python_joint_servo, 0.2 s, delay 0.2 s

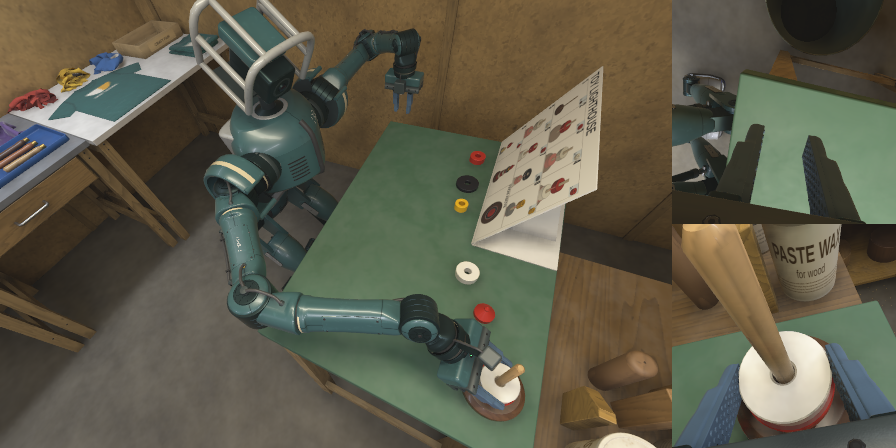R joints 92 47 -87 68 -112 49 28, 721 -358 859, 76 0 -64, 0 -100 0, 64. L joints 147 88 -118 131 111 -111 -44, 279 351 881, -1 1 -100, 100 0 -1, 32. Torso joints 185. Base. Camera 582 -551 1506, -37 49 -79, 88 46 -13
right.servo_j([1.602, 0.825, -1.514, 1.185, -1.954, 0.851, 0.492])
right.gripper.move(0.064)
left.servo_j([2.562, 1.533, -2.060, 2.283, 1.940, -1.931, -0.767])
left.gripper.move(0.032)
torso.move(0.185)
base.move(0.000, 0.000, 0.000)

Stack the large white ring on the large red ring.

right.servo_j([1.600, 0.826, -1.514, 1.188, -1.958, 0.848, 0.495])
right.gripper.move(0.076)
